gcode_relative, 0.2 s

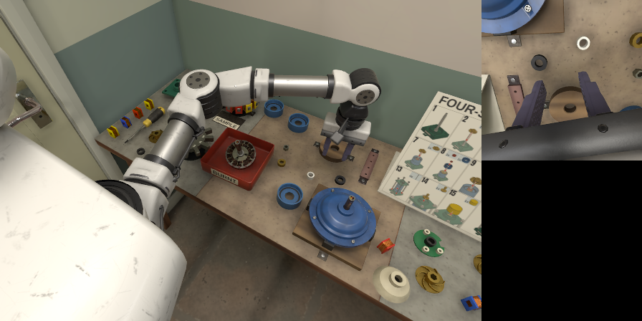R 772 -226 909, -1 1 -100, -18 98 1, 44. Base. Camera 199 -266 1499, 54 34 -77, 53 -85 -1

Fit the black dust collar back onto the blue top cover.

G91 G1 X1.9 Y-28.0 Z-24.2 A0.0 B0.3 C-7.1 S43.8
